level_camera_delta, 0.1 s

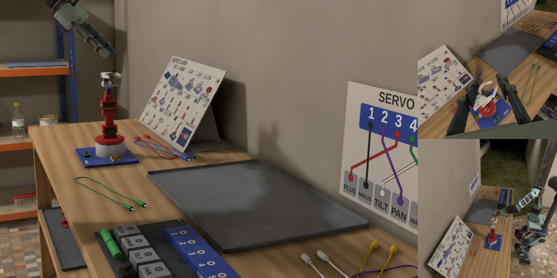R -325 166 1723, 71 70 -10, -14 -1 -99, 51. Base. Camera 540, 0 25 97, 100 -1 0

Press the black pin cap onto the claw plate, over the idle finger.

R495493453503501521508 B500500500
